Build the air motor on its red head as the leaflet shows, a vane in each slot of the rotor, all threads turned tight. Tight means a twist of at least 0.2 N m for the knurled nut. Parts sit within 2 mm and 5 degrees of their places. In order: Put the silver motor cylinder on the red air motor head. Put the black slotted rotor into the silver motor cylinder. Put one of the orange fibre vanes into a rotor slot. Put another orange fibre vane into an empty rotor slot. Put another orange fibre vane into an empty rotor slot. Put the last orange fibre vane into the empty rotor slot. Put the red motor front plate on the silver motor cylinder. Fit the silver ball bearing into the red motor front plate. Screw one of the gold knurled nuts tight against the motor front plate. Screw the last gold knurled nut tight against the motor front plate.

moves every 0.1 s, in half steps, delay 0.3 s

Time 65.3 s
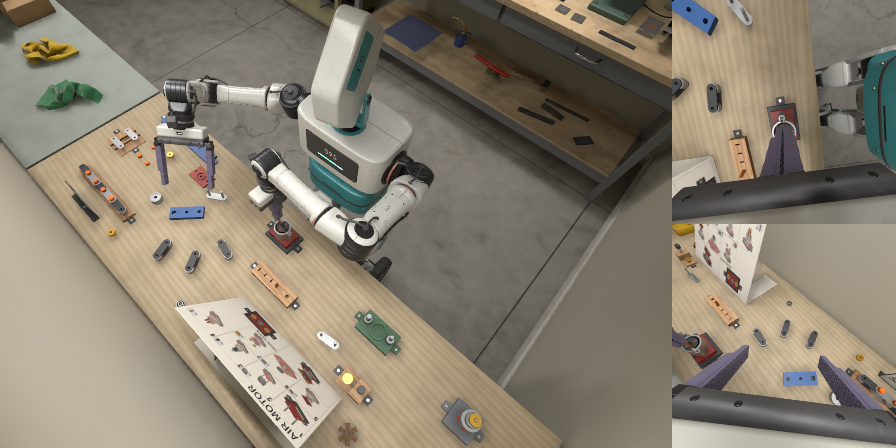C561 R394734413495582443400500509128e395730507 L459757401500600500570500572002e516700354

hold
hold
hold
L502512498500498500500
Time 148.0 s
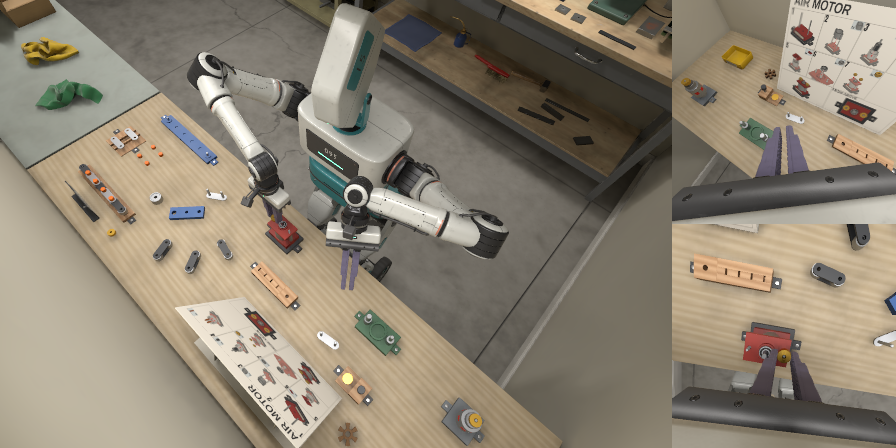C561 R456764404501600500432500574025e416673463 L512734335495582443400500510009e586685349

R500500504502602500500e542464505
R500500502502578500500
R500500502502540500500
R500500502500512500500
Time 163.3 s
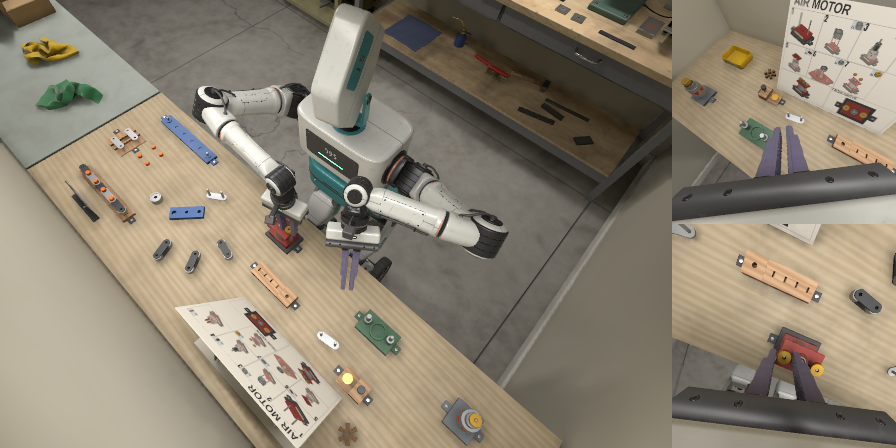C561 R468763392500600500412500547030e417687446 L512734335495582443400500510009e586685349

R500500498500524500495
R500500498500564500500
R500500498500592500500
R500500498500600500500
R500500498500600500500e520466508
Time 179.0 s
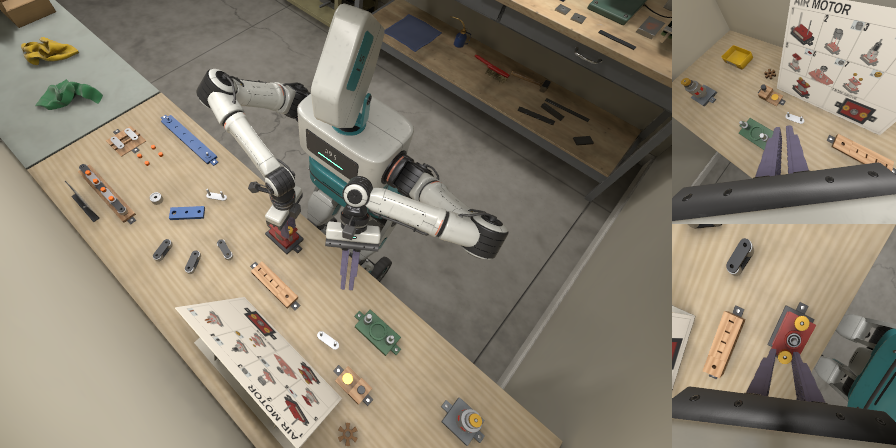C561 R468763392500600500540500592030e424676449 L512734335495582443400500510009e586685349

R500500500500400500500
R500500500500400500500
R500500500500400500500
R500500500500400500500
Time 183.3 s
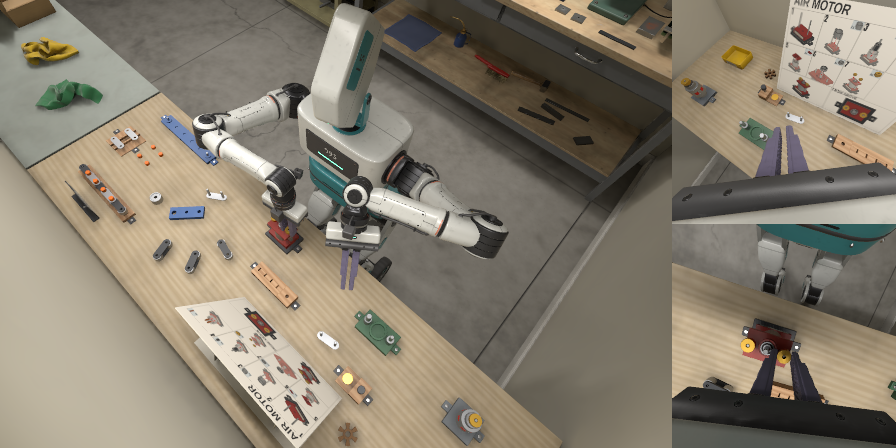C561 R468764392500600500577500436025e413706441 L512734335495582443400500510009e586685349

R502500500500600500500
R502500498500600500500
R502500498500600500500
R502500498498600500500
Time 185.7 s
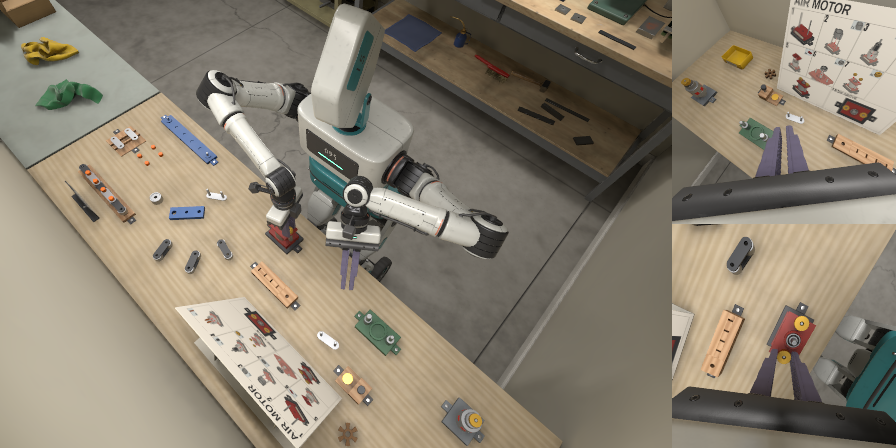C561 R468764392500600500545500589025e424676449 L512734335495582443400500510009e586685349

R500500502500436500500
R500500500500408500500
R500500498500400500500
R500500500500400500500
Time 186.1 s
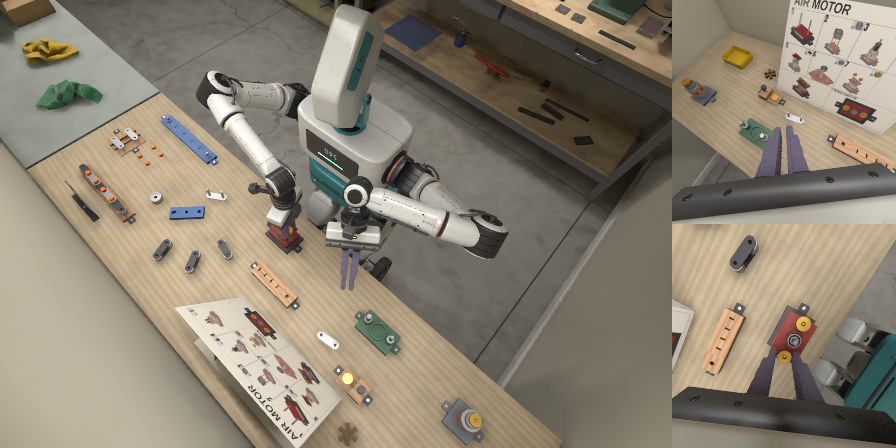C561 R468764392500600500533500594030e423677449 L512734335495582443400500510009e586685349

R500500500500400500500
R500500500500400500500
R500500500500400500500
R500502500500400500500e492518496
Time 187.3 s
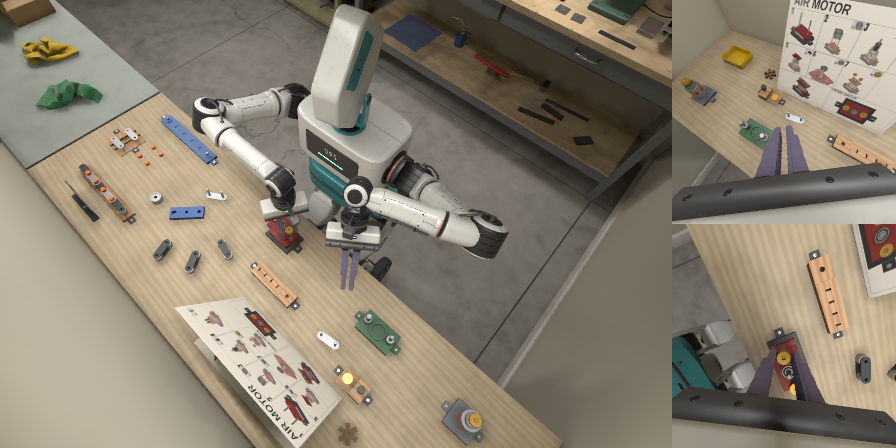C561 R468764392500600500408500461030e415694444 L512734335495582443400500510009e586685349

R500500500500400500500e498512496
R500500500500400500500
R500500500500400500500
R500502500500400500500
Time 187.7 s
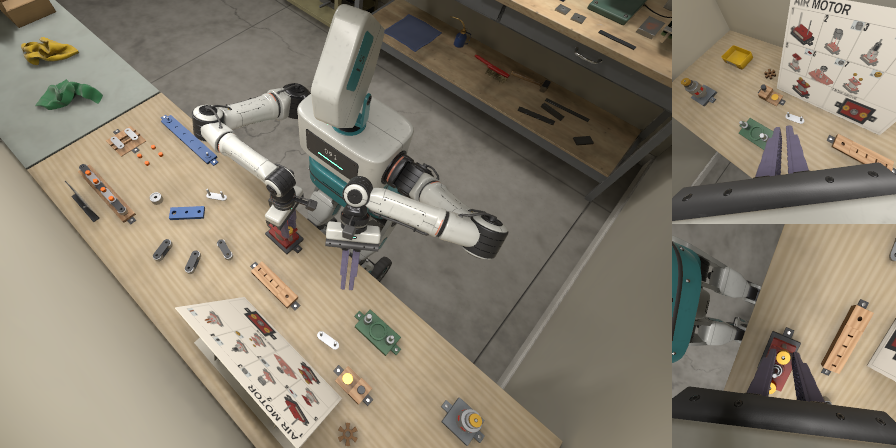C561 R468764392500600500461500408030e413700443 L512734335495582443400500510009e586685349

R500500500500400500500
R502500500500400500500
R500500500500400502500
R500500500500400500500
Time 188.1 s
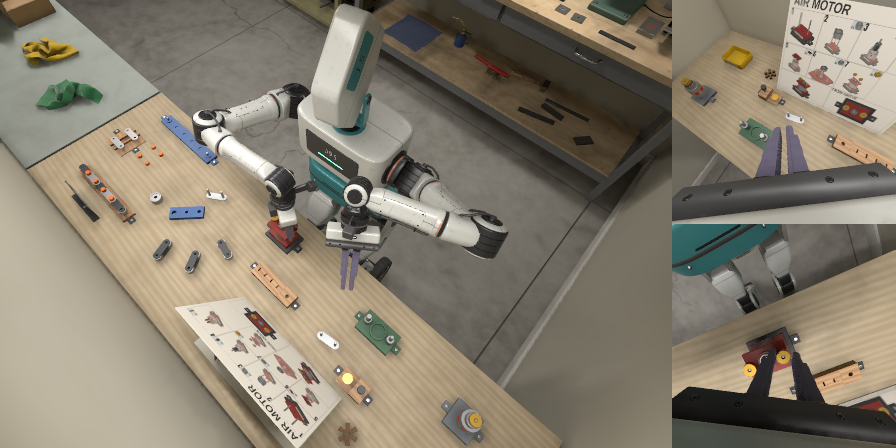C561 R468764391500600500536500407030e413703442 L512734335495582443400500510009e586685349

R500500502500400500500e498508500
R498500500500424500500
R498500500500464500500
hold
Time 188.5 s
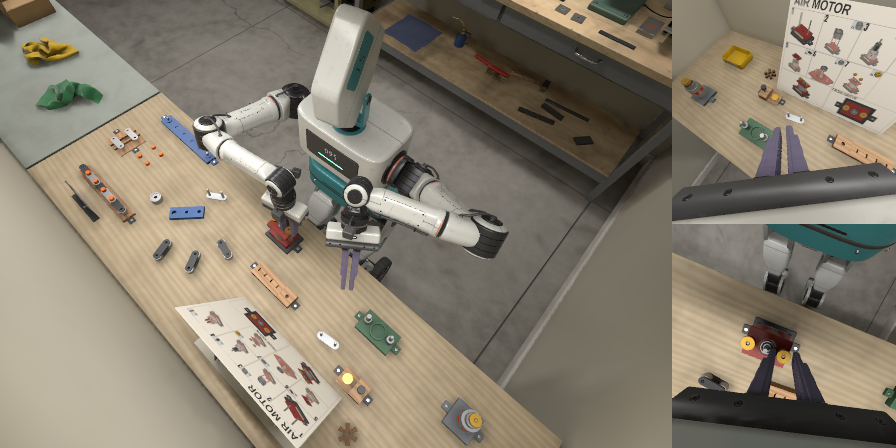C561 R468764392500600500591500458030e413707441 L512734335495582443400500510009e586685349

hold
R500500500500502500490
hold
hold
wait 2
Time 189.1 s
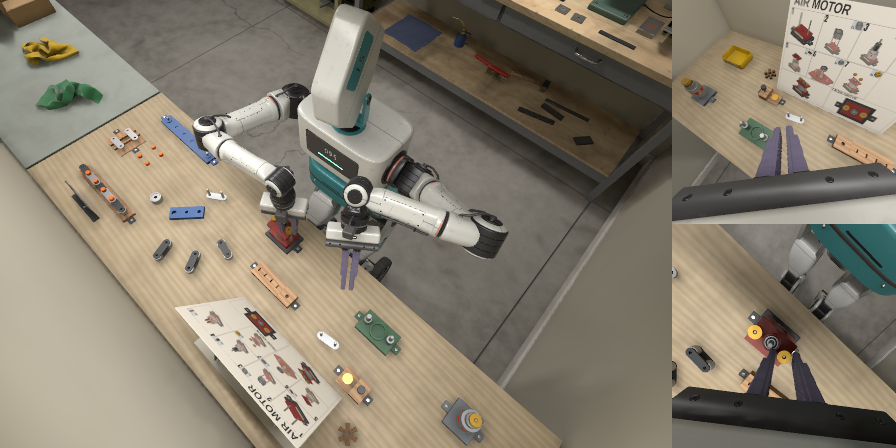C561 R468764392500600500598500482030e412708441 L512734335495582443400500510009e586685349

hold
R500500500500506500500
R500500500500542500500
R500500500500580500500
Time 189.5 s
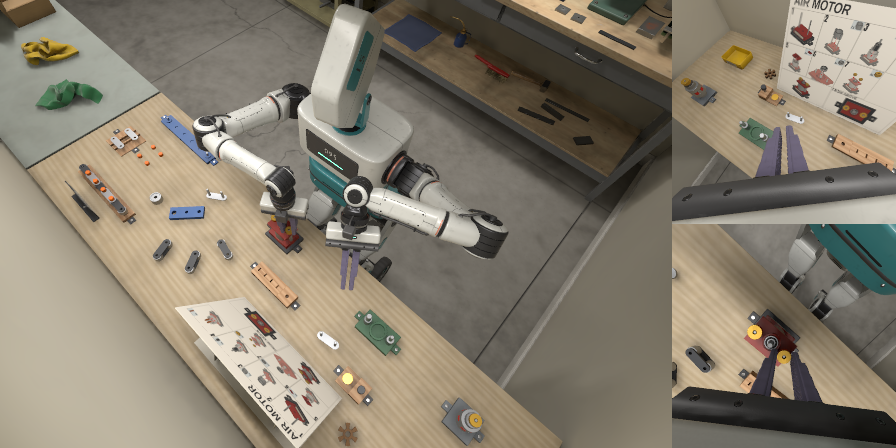C561 R468764392500600500598500482025e412708441 L512734335495582443400500510009e586685349

R500500500500598500500
R500500500500600500500
R500500500500600500500
R502500500500600500500
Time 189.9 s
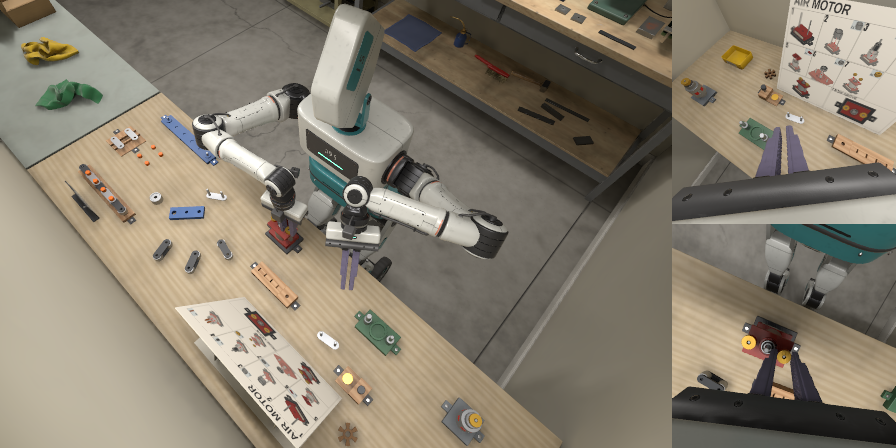C561 R468764392500600500583500444025e412707441 L512734335495582443400500510009e586685349

R502500500500600500500
R502500500500600500500e504476504
R502500498500600500500
R502500498500600500500
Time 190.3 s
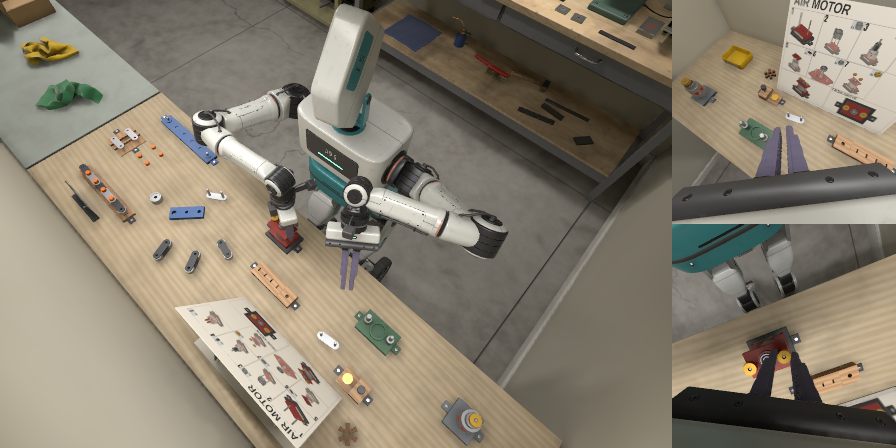C561 R468764392500600500520500402025e413704442 L512734335495582443400500510009e586685349

R502500498500600500500
R502500498500600498500
R502500498500600498500e506476506
R500500498500600500500
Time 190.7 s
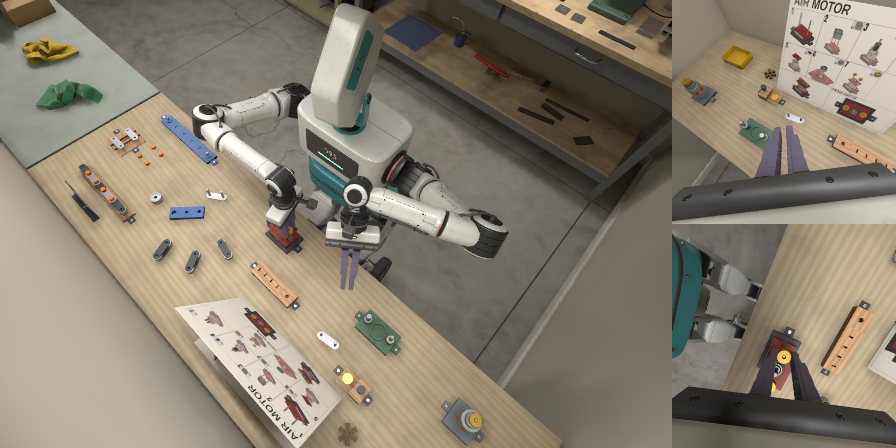C561 R468764392499600500446500416025e413699443 L512734335495582443400500510009e586685349

R500500496500600500500
R500500496498600500500
R500500496498602500500
R500500496498602500500
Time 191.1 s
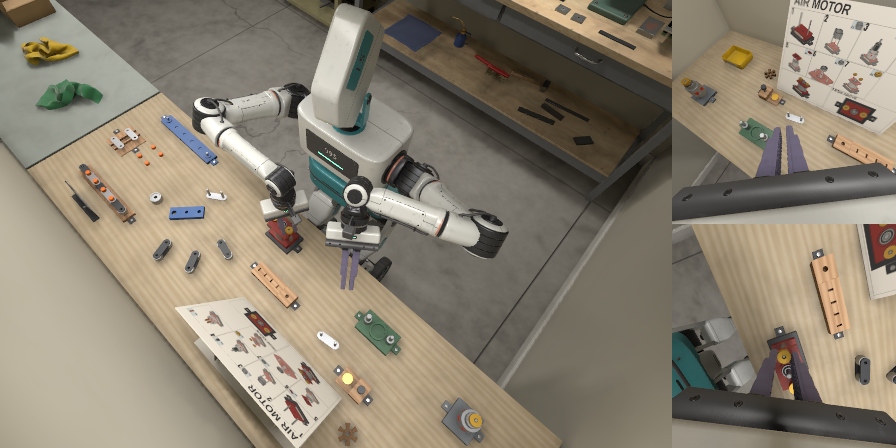C561 R468764392500600501403500477025e415694444 L512734335495582443400500510009e586685349

R500500496500600500500
R498500496500600502500e514470506
R498500498500600502500
R498500498500600502500
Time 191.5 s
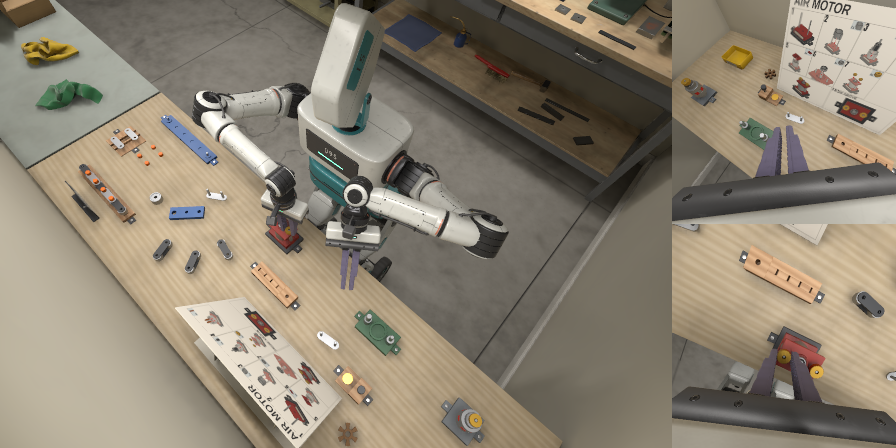C561 R468764392500600500414500552025e416690446 L512734335495582443400500510009e586685349

R498500498500600502500
R498500498500600502500
R498500498500600502500
R498500498500594500510e524466508
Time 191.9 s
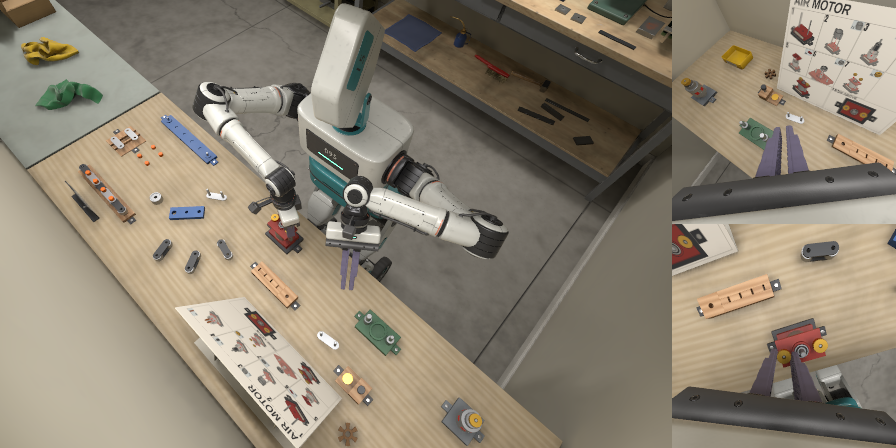C561 R468764392501600500474500597025e419684447 L512734335495582443400500510009e586685349

R498500498500558500505
hold
R498500500500502502500
hold
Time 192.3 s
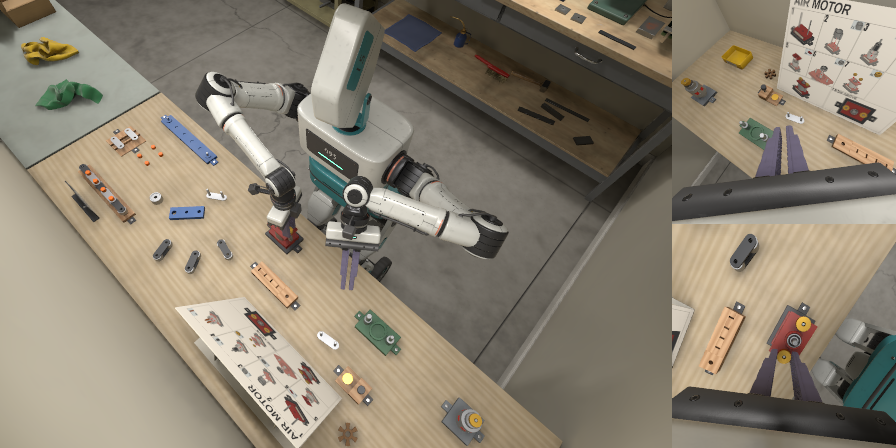C561 R468764392501600500543500590025e423677449 L512734335495582443400500510009e586685349

hold
R500500500500492500500
R500500500500456500500
R500500498500420500500
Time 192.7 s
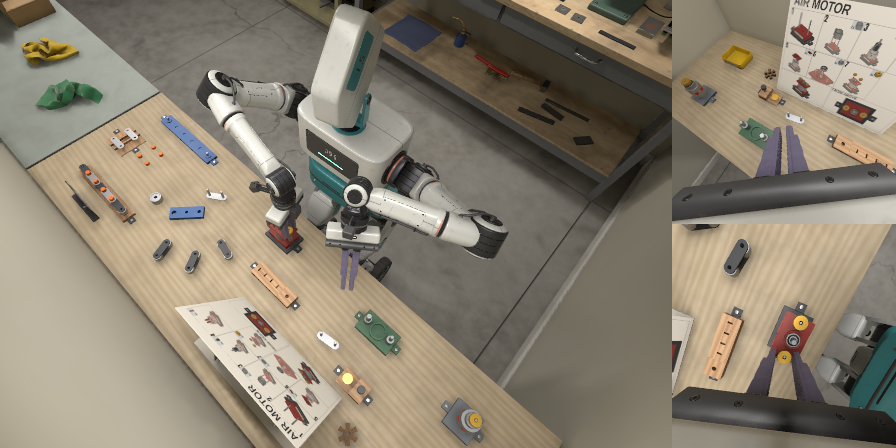C561 R468764392500600500546500589030e424676449 L512734335495582443400500510009e586685349

R502500498500404500500
R500500500500400500500
R500500502500400500500
R500500500500400500500
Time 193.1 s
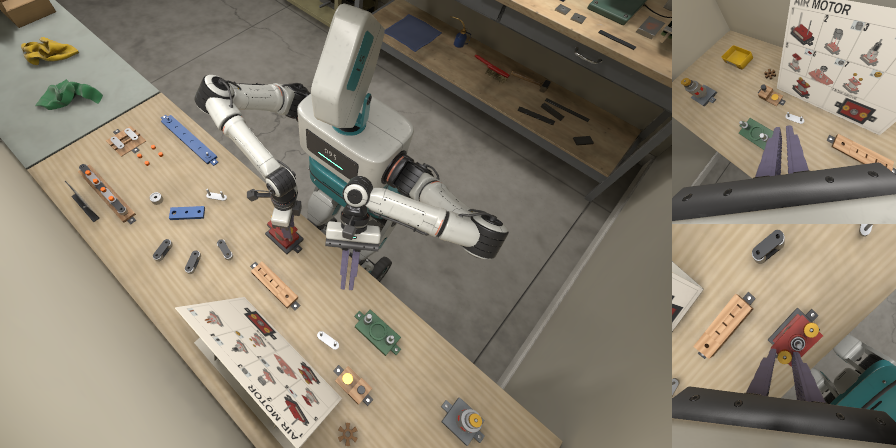C561 R468764391500600500506500600030e422679448 L512734335495582443400500510009e586685349

R500500500500400500500
R500500500500400500500
R500500500500400500500
R500500500500400500500
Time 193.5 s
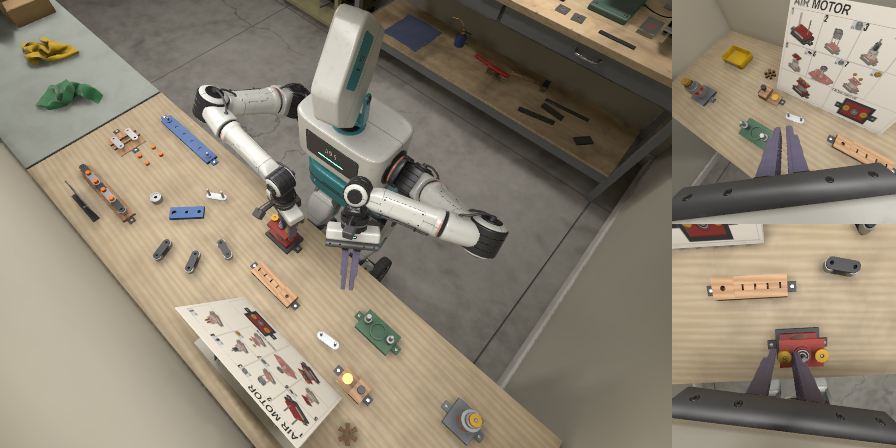C561 R468764391500600500435500576030e418686446 L512734335495582443400500510009e586685349

R500500500500400500500
R500500500500400500500e494518496
R500500500500400500500
R500500500500400500500
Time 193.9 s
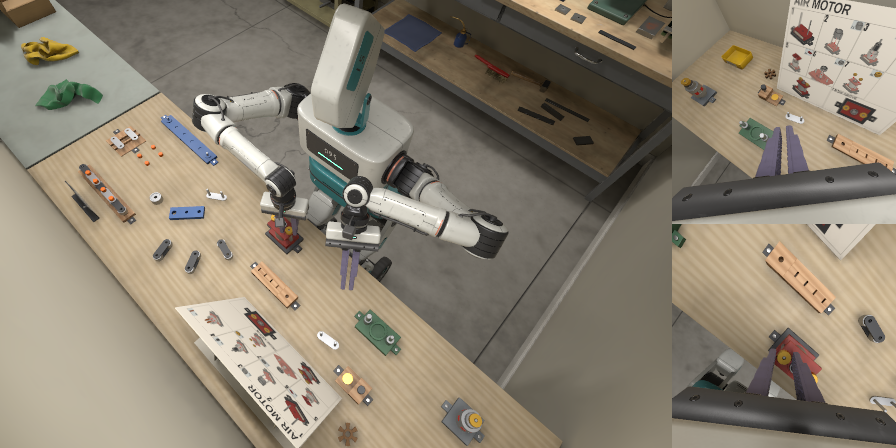C561 R468764392500600500400500509030e415692445 L512734335495582443400500510009e586685349

R500502500500400500500
R502502500500400500500
R500500500500400500500
R500500500500400500500
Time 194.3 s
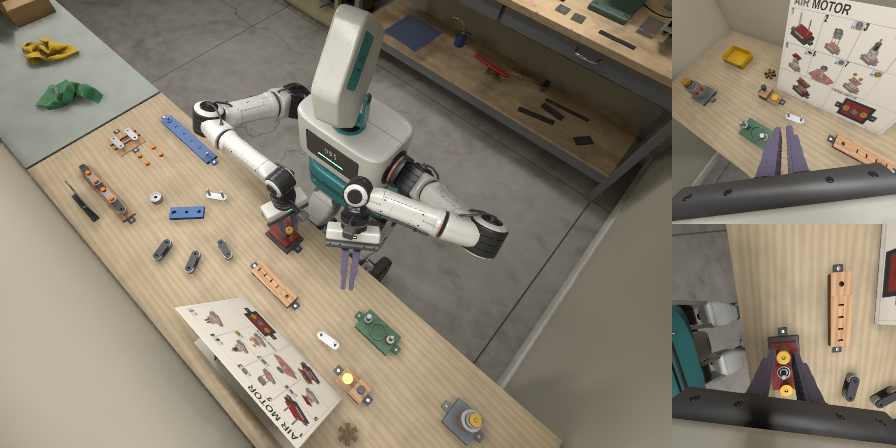C561 R468764391500600500429500430030e414698443 L512734335495582443400500510009e586685349

R500500500500400500500e498514496
R500500500500400500500
R500500500500400500500
R500500500500400500500
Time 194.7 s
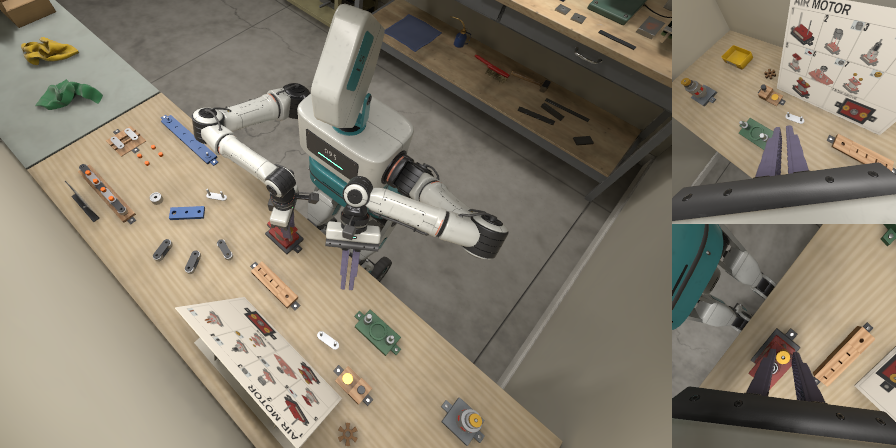C561 R468764392500600500488500401030e413702442 L512734335495582443400500510009e586685349

R500500500500400500500
R500500500500400500500
R500500500500400502500e502506496
R500500500500406502500
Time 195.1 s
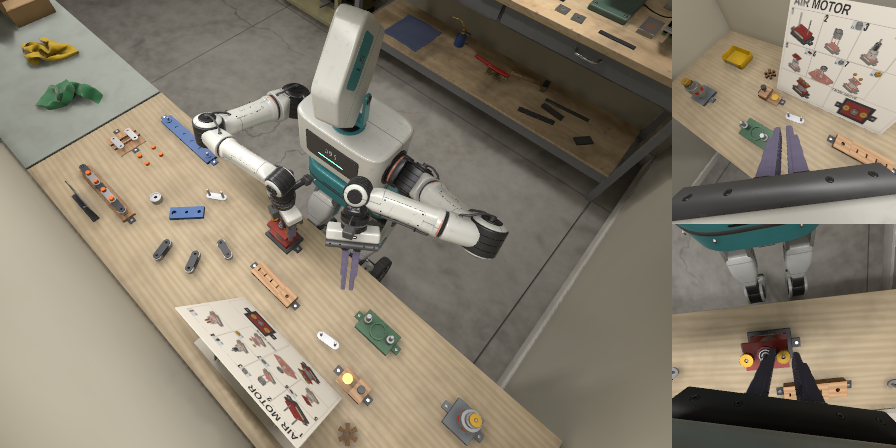C561 R468764392500600500561500421030e413705442 L512734335495582443400500510009e586685349

R500500500500442500500
hold
hold
hold
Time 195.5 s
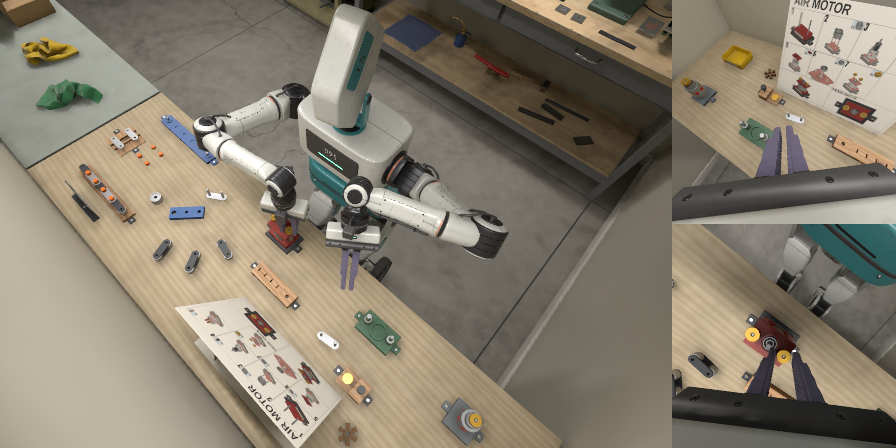C561 R468764392500600500598500479030e413708441 L512734335495582443400500510009e586685349

R500500500500500500470
hold
hold
hold
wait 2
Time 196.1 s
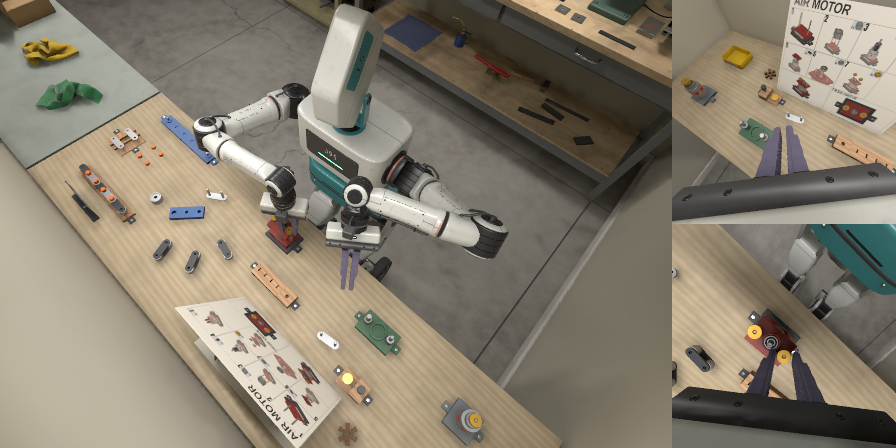C561 R468764392500600500598500482030e413708441 L512734335495582443400500510009e586685349

R500500500500524500500
R500500500500568500500
R500500500500596500500
R500500500500604500500
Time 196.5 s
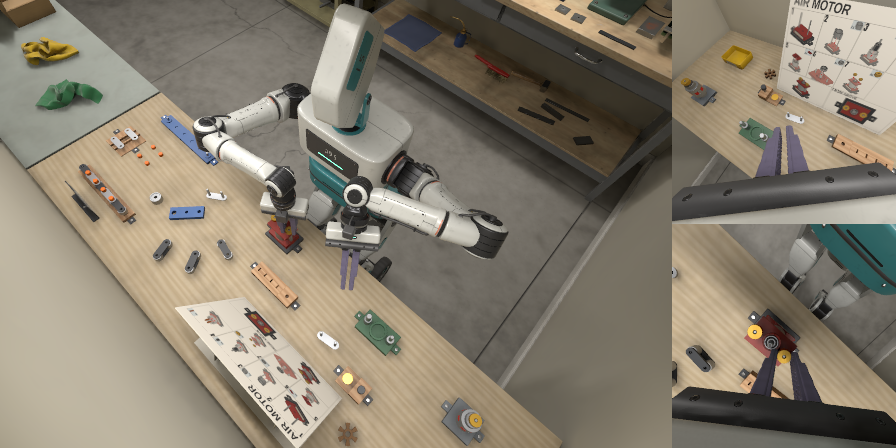C561 R468764392500600500598500480025e413708441 L512734335495582443400500510009e586685349

R502500500500606500500
R502500500500606500500
R502500500500606500500e502476506
R502500500500606500500
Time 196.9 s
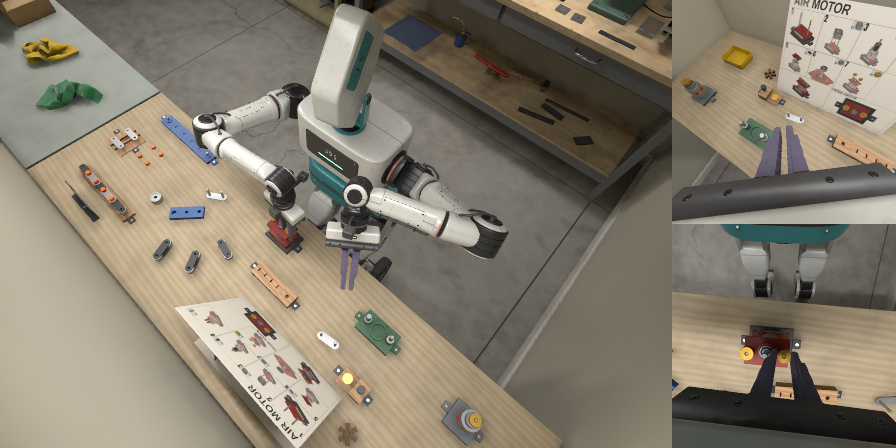C561 R468764392500600500560500420025e413706441 L512734335495582443400500510009e586685349

R502500498500606500500
R502500498500606500500
R502500498500606500500
R502500498500606500500
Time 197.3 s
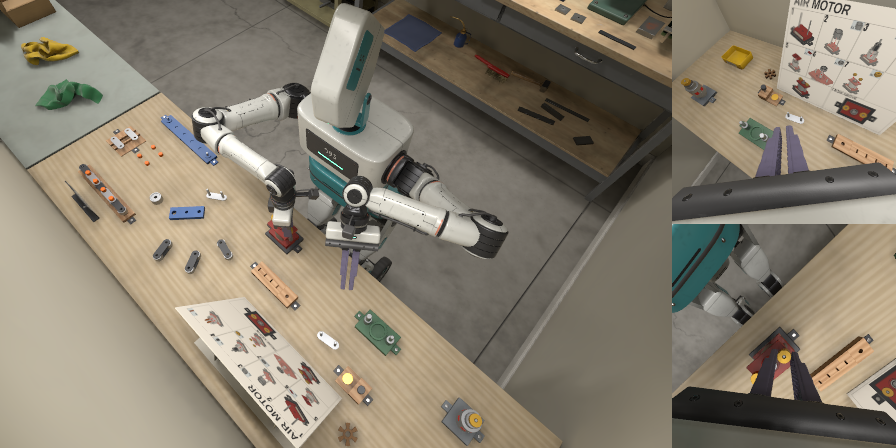C561 R468764392500600500483500401025e413702443 L512734335495582443400500510009e586685349

R502500496500606500500e506474506
R502500496498606500500
R500500496498606500500
R500500496498606500500
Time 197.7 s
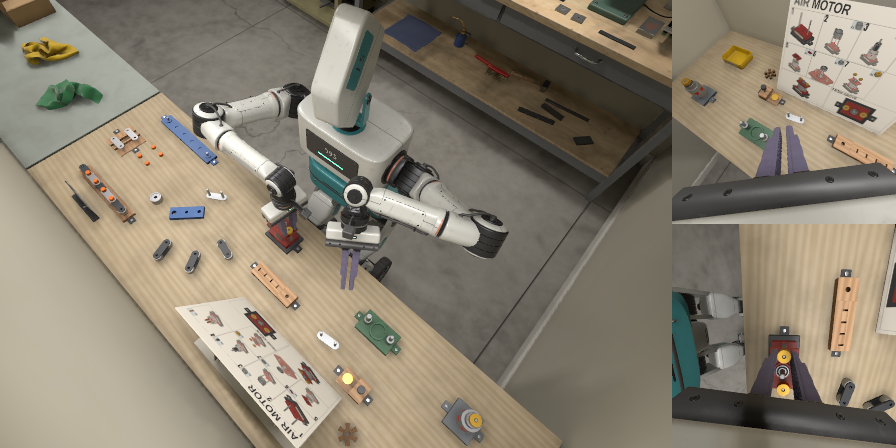C561 R468764392500600501417500445025e414698443 L512734335495582443400500510009e586685349

R500500496498606500500
R500500496498606500500
R498500496500606500500e514468508
R498500496500606500500
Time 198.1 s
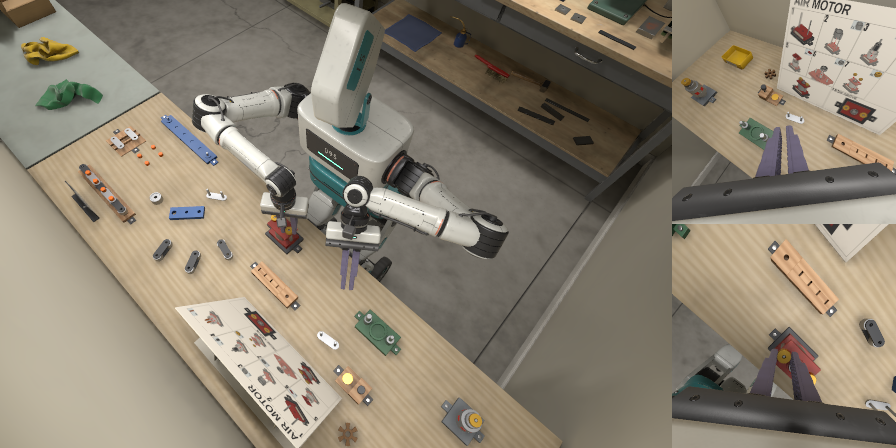C561 R468764392500600500403500523025e415692445 L512734335495582443400500510009e586685349

R498500498500608502500
R498500498500608502500
R500500498500608502500
R500500498500610500500
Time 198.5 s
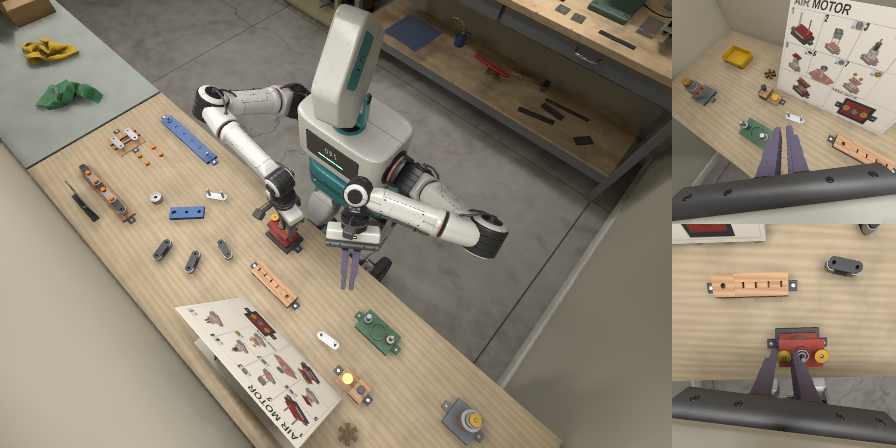C561 R468764392501600500449500586025e418686447 L512734335495582443400500510009e586685349

R500500498500586500500
R500498498500540500500
hold
R500498498498504500500
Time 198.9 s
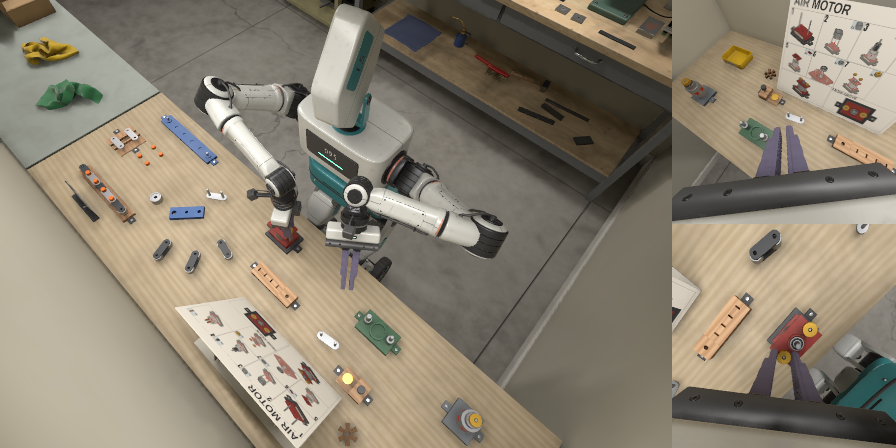C561 R468764392500600500526500597025e421680448 L512734335495582443400500510009e586685349

hold
hold
R500498498498514500500
R500498498500526500500
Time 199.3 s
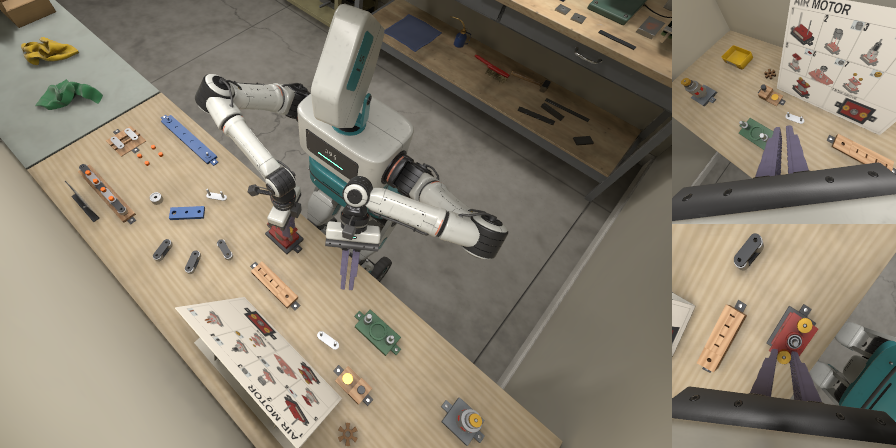C561 R468764392500600500534500594024e422678448 L512734335495582443400500510009e586685349

R500498498500522500500
hold
hold
R498500498500504500510
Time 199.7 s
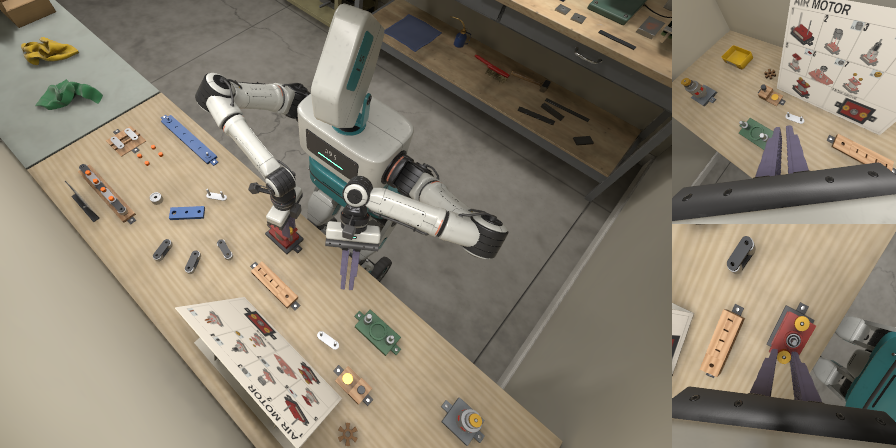C561 R468764392500600500544500590025e423678448 L512734335495582443400500510009e586685349

R498500498500502500505
hold
hold
R500500502500502500500
hold
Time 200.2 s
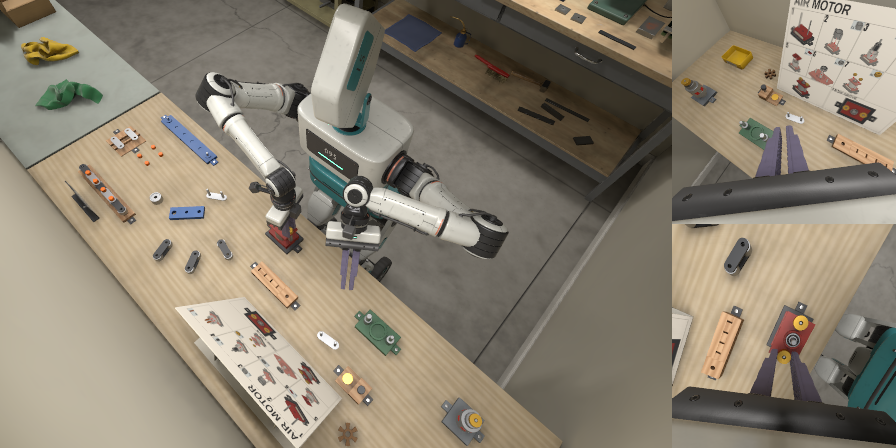C561 R468764392500600500545500589026e423678448 L512734335495582443400500510009e586685349

hold
hold
R500480500
R500460502500496500540
R500444510500482500500
